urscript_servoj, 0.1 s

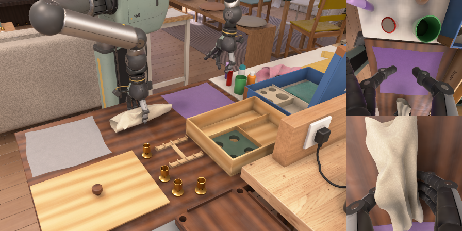R joints 104 56 -123 134 -69 -8 0, 363 -256 833, -1 1 -100, -96 28 1, 60, tips 0 -46 145, 23 29 147, 0 31 147, -23 34 147. L joints 115 39 -118 120 -65 13 -26, 452 159 925, -2 -9 -100, 97 -26 0, 30, tips 0 25 144, 23 -102 129, 0 -23 147, -23 -102 129. Torso joints 697. Base. Camera 1177 -901 1505, -58 60 -55, 72 70 0
servoj([1.8153, 0.9719, -2.1433, 2.3324, -1.2024, -0.1437, 0.0009]) # right
rq_move(134) # right
set_thumb([0.000, -0.046, 0.145]) # right
set_index([0.023, 0.029, 0.147]) # right
set_middle([0.000, 0.031, 0.147]) # right
set_ring([-0.023, 0.034, 0.147]) # right
servoj([2.0131, 0.6816, -2.0605, 2.0989, -1.1429, 0.2312, -0.4474]) # left
rq_move(194) # left
set_thumb([0.000, 0.025, 0.144]) # left
set_index([0.023, -0.102, 0.129]) # left
set_middle([0.000, -0.023, 0.147]) # left
set_ring([-0.023, -0.102, 0.129]) # left
set_torso([0.697])
set_base([0.000, 0.000, 0.0000])

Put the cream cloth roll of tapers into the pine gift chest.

servoj([1.8170, 0.9478, -2.1310, 2.3221, -1.2050, -0.1294, 0.0166]) # right
rq_move(164) # right
set_thumb([0.000, -0.018, 0.141]) # right
set_index([0.023, 0.015, 0.143]) # right
set_middle([0.000, 0.017, 0.144]) # right
set_ring([-0.023, 0.019, 0.144]) # right
set_index([0.023, -0.103, 0.130]) # left
set_base([0.000, 0.000, -0.0002])
